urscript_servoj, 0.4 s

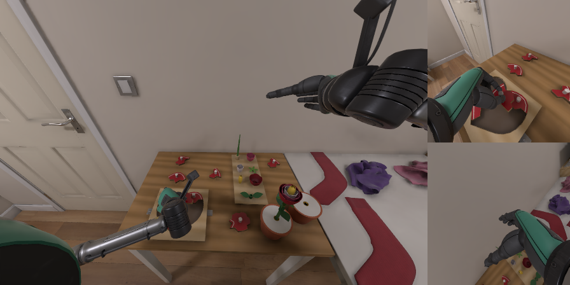R joints 83 49 -61 130 -147 83 -36, 517 -64 456, 63 68 -39, 71 -70 -6, 96, tips 15 -12 123, 21 106 124, 4 106 125, -13 107 122, -28 104 102. L joints 5 47 -42 135 -14 -104 137, 373 227 84, 51 -11 -85, -21 -98 0, 1, tips 15 -36 125, 15 -61 126, 6 -44 67, -10 -41 59, -21 -40 54. Torso joints 311. Camera 113 23 580, 76 21 -61, 26 -97 -2
servoj([1.4457, 0.8513, -1.0677, 2.2700, -2.5632, 1.4449, -0.6318]) # right
rq_move(0) # right
set_thumb([0.015, -0.012, 0.123]) # right
set_index([0.021, 0.106, 0.124]) # right
set_middle([0.004, 0.106, 0.125]) # right
set_ring([-0.013, 0.107, 0.122]) # right
set_little([-0.028, 0.104, 0.102]) # right
servoj([0.0806, 0.8123, -0.7409, 2.3572, -0.2443, -1.8224, 2.3873]) # left
rq_move(253) # left
set_thumb([0.015, -0.036, 0.125]) # left
set_index([0.015, -0.061, 0.126]) # left
set_middle([0.006, -0.044, 0.067]) # left
set_ring([-0.010, -0.041, 0.059]) # left
set_little([-0.021, -0.040, 0.054]) # left
set_torso([0.311])

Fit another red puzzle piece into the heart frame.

servoj([1.4482, 0.8506, -1.0663, 2.2694, -2.5610, 1.4468, -0.6328]) # right
servoj([-0.1109, 0.8848, -0.5803, 2.3645, -0.2207, -1.8672, 2.5696]) # left
rq_move(255) # left
set_thumb([0.017, -0.044, 0.123]) # left
set_index([0.016, -0.054, 0.124]) # left
set_middle([0.006, -0.044, 0.066]) # left
set_torso([0.310])
